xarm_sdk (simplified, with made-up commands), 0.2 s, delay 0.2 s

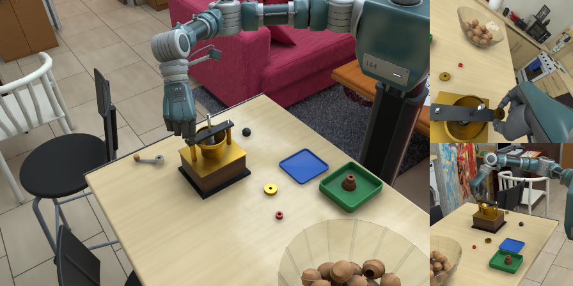R 623 -190 170, -1 -1 -100, 54 84 -1, 8, tips 14 30 124, 16 63 125, 7 44 70, -10 40 62, -21 39 56. Camera 1013 424 796, -45 -59 -67, -76 65 -7
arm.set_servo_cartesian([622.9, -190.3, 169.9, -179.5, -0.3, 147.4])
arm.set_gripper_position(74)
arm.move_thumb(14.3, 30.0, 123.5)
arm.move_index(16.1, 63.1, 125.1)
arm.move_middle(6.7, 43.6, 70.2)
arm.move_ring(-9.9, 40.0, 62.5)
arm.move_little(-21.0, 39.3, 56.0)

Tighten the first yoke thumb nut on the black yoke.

arm.set_servo_cartesian([622.9, -190.8, 169.4, -179.3, 0.0, 101.8])
arm.set_gripper_position(0)
arm.move_thumb(17.4, 44.9, 119.3)
arm.move_index(18.6, 45.5, 119.2)
arm.move_middle(6.8, 43.7, 65.2)
arm.move_ring(-9.9, 40.6, 58.3)
arm.move_little(-20.8, 40.1, 52.7)
